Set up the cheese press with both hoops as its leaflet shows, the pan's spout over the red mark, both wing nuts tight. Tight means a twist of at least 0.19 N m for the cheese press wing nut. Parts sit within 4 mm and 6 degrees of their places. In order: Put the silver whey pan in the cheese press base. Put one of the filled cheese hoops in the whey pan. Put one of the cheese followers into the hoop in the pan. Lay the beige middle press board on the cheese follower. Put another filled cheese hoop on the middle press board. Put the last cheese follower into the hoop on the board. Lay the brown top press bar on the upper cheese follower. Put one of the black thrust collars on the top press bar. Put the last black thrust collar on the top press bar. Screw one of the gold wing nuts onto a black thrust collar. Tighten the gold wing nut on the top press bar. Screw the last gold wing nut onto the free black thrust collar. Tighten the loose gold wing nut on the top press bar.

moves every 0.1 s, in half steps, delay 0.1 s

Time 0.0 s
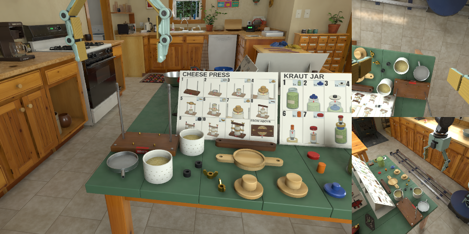C524 R469525381500600500401500516176e408376303

hold
B500497500
B500488500
B500476500
B500464500
B500455500
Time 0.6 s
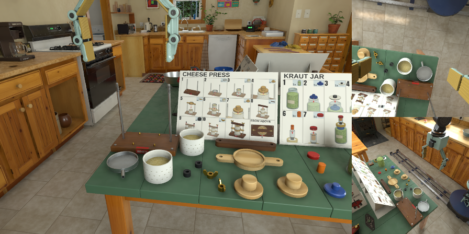C524 R476525380501600500401501516176e413376302

B500447500
B500442500
B500440500
B500440500
B500443500
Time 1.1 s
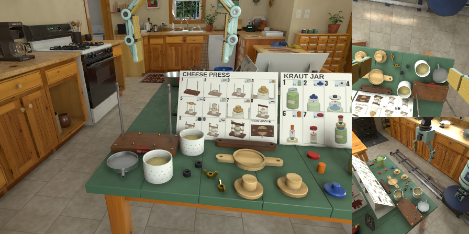C524 R503525376500600500401500516176e442376297

B500448500
B500455500
B500464500
B500475500
B500487500
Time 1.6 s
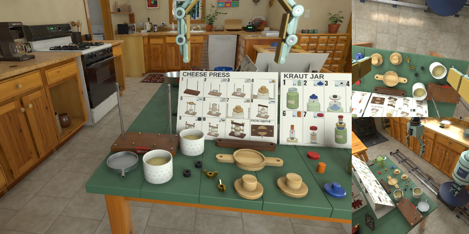C524 R531525371499600500401499516176e469376293

hold
hold
hold
hold
hold
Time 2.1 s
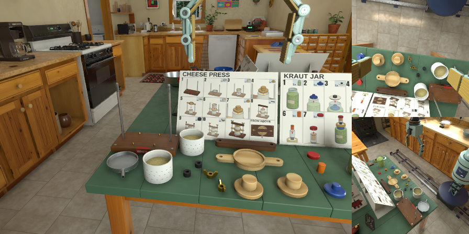C524 R532525371500600500401500516176e472376293

R489510507500500500460
R475524517500500500460
R455542531500502500460
R440554538500502500460
R432560544500502500468
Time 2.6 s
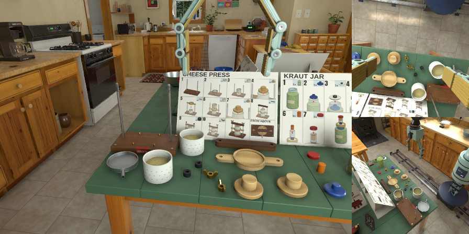C524 R525531376500600499401500516150e471377296

R429560545
R431562546
R431562546
R432562544504502501500
R432562544
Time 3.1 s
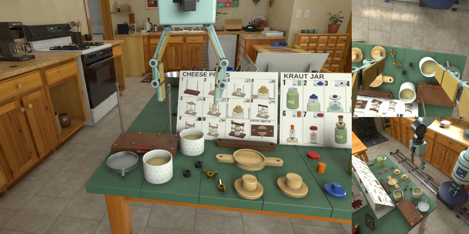C524 R506549388501600498402501518125e467383311

R431562546
R430562548
R429562545
R432562544
R431564546
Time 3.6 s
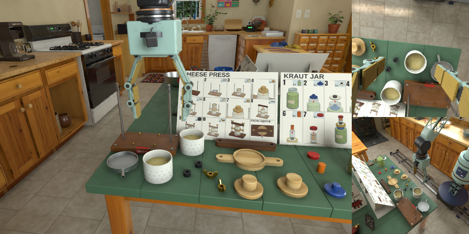C524 R487566400501600499402501518125e461391327

R431562546
R431562546
R431562546
R431562546
R431562546
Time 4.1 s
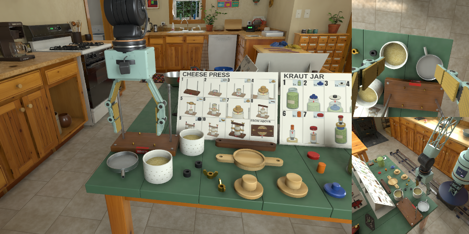C524 R468583412501600499402501518125e453402343

R433562547
R436560543
R450546533
R469528523
R486512510
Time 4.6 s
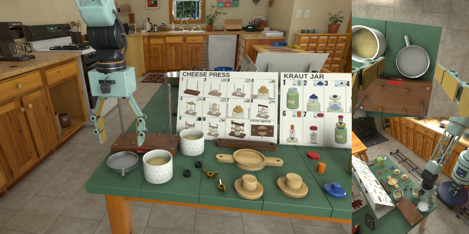C524 R451598422501600498402501518125e443415358

R497502503
hold
hold
R500512500
R499526502
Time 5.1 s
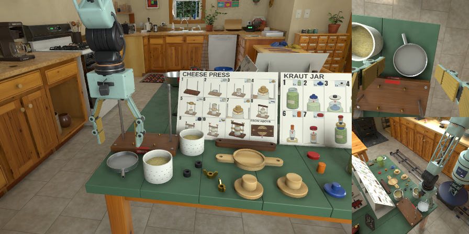C524 R450599423500600500402500518125e442416359

R501540503
R502546501
R500546500
R499548502
R499542502
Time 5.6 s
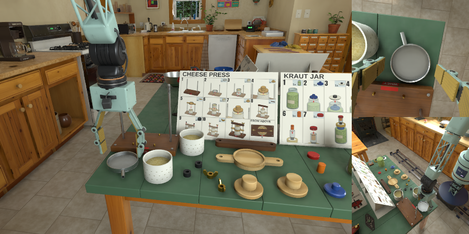C524 R450611423500600500402500518125e443423364

R500536500
R500526500
R500520500
hold
hold
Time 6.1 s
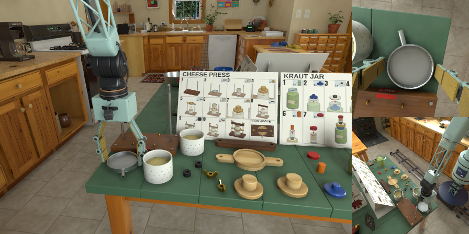C524 R450619423500600500402500518125e444429369

hold
hold
R500502500
hold
hold
hold
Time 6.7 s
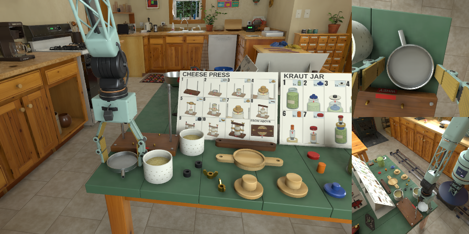C524 R450619423500600500402500518125e444430369

hold
R500502500500500500460
R500500500500500500460
R500500500500500500460
hold
R500500500500500500460
R500500500500500500490
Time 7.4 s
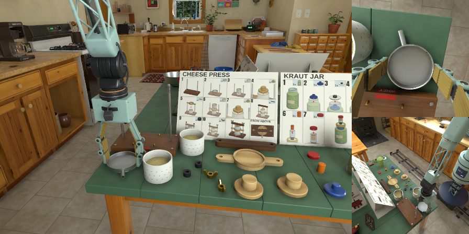C524 R450619423500600500402500518110e444430369

R500492500500500500490
R500478500500500500490
R502456507500502500500
R505434521500506500500
R522430540497510501500
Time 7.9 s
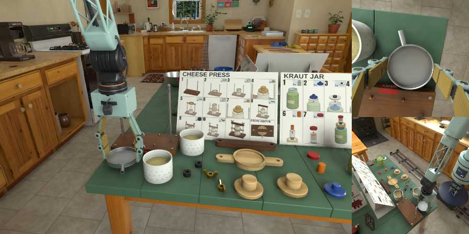C524 R450612425500600501402500519110e443426367

R545442558497516501500
R565468569499524502500
R574492572502528501500
R566516578503528499500
R545532583503528497500
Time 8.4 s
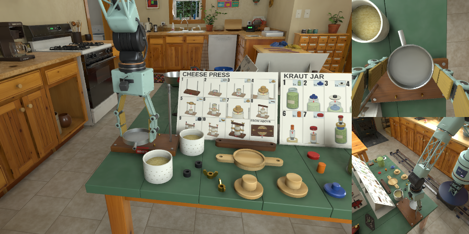C524 R465602441498600498408499539110e451427366

R521530573504524495500
R503522552506514496500
R496510528506506496500
R499504510505502498500
R499500502
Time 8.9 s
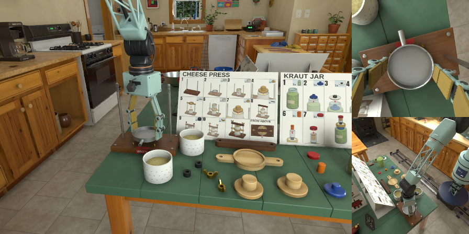C524 R468608456500600499415501552110e453440374

hold
hold
R500502500
R500504500
R500508500
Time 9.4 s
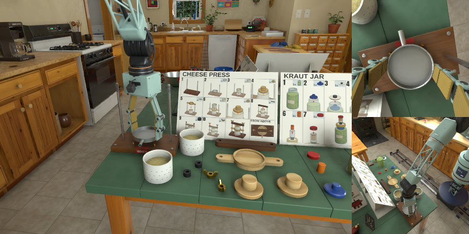C524 R468608456500600500415500552110e453440374

R500510500
R500514500
R500516500
R500514500
R500512500
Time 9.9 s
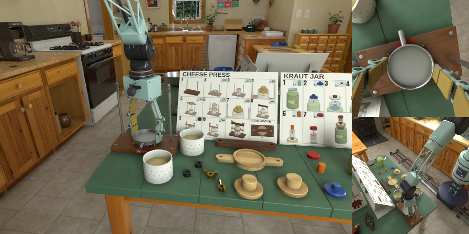C524 R469612456500600500415500552110e454442375

hold
hold
hold
hold
R498502499500500500516
hold
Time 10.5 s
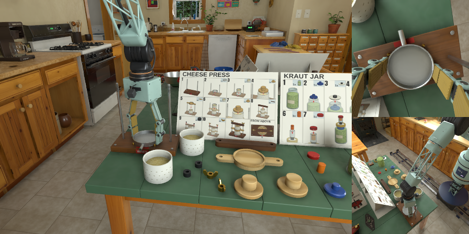C524 R469613456500600500415500552110e454443376

hold
hold
hold
hold
R502498501
R502490501
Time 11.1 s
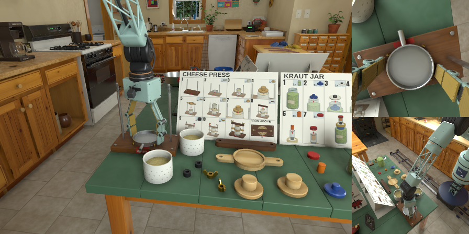C524 R468613456500600500415500552126e454443376

R500478500
R503456497500502500500
R506436494
R514422479499504502500
R520424460497504501500
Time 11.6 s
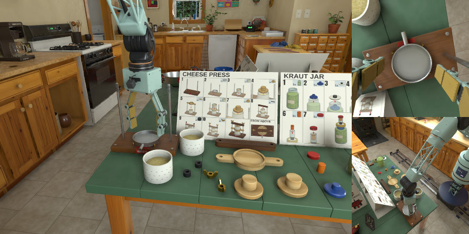C524 R469602455500600501415500553126e453436372

R526440439497504501500
R525460422
R527480410
R525492405
R523506404496498499500
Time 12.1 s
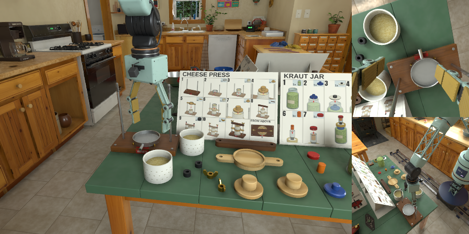C524 R476590435500600501417499555126e457419359

R523514404496496499500
R522516408
R522516412496496501500
R516514436
R512510460
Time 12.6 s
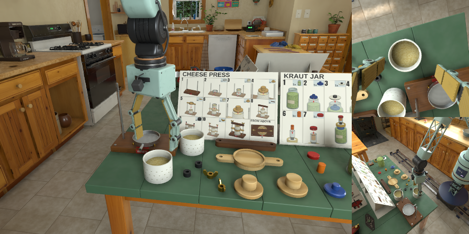C524 R483593411500600502415499553126e463410349

R505506480
hold
hold
R500500500498498499500
R500500500
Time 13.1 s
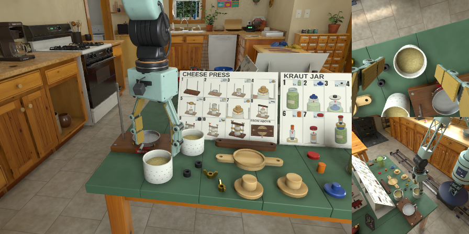C524 R484594407500600500415500552126e465409348

hold
R500504500500500500489
R500516500
R500530500
R500540500
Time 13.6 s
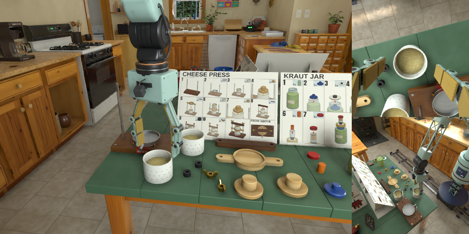C524 R484597407500600500414500552118e465410349

R500540500
R500542500
R500540500
R499532497
R500526500
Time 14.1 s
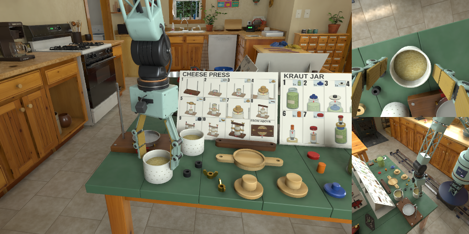C524 R484608407500600500414500552115e467418355

R500514500
R500504500
hold
hold
R500500500500500500460
R500500500500500500460
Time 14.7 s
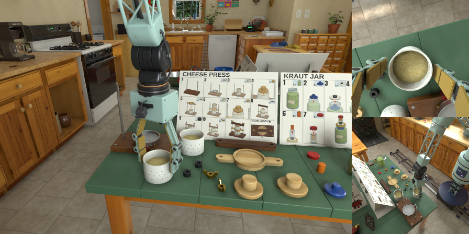C524 R484610407500600500414500552115e467420357

R500500500500500500460
R500500500500500500460
R500500500500500500460
R500500500500500500490
R500498500500500500490
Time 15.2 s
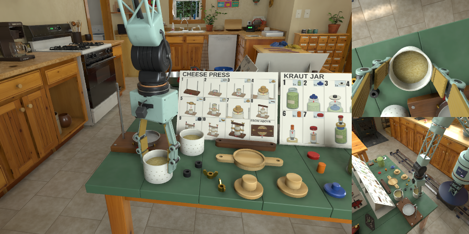C524 R484610407500600500414500552095e468420357

R500488500500500500490
R499474502
R495450515
R488430534500502500500
R479430560
R474442582
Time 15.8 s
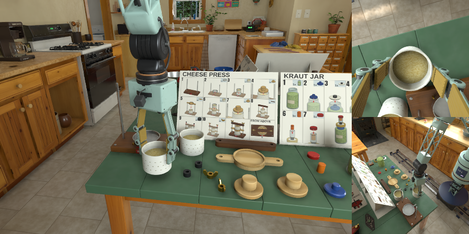C524 R482601410500600500415500552095e465415353

R471462596
R469476601
R469494606
R468508603
R472522598
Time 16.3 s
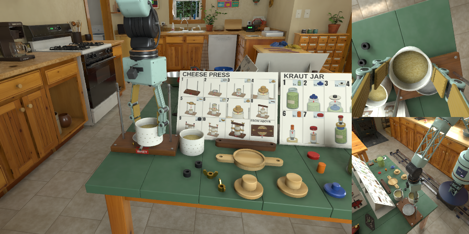C524 R474591435500600498415501553095e456420360

R477530590
R486528563
R492518535
R497506514506498500500
hold
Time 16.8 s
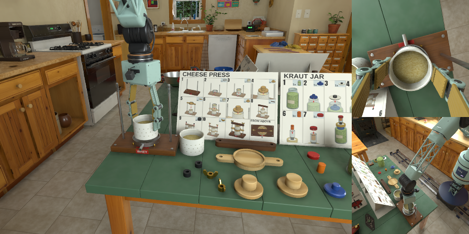C524 R468598455500600498415501552095e453434371

hold
hold
R500502500
R500504500
R500508500
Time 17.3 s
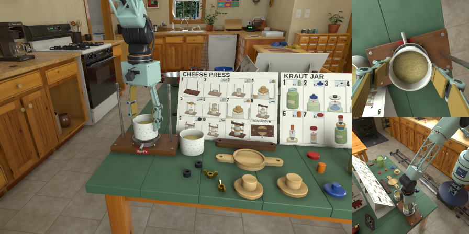C524 R468598456500600500414500552095e453434370

R500510500
R500514500
R501514498
R500512500
R500508500
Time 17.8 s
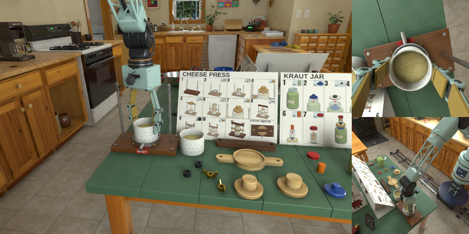C524 R468602456500600500414500552095e453436372

R500504500
hold
hold
R500502500500500500516
hold
hold
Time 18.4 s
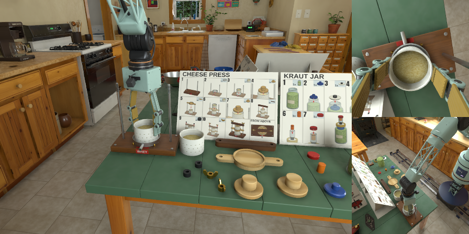C524 R469603456500600500414500552095e453437372

hold
hold
hold
R498498499
R500488500
R501476498
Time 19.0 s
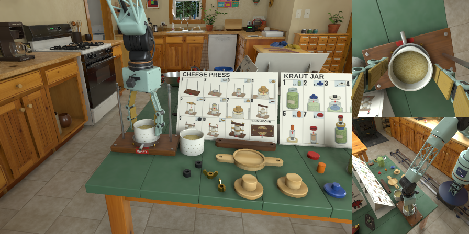C524 R468603456500600500414500552111e453437372

R503462497
R507452492
R517444481
R528442469
R546448453500502500500
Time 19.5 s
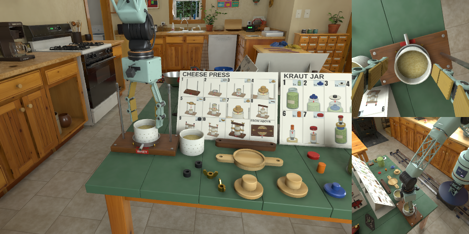C524 R470593454500600500414500552111e454429367

R562460439497504501500
R572476432497504501500
R577490431497504501500
R578502434496504499500
R579510437496504499500
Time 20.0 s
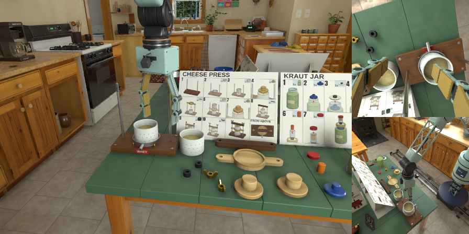C524 R487584438499600501416499554111e463417355

R579516437496504499500
R582516435498504499500
R581518437498504499500
R579522437
R579524438499504497500
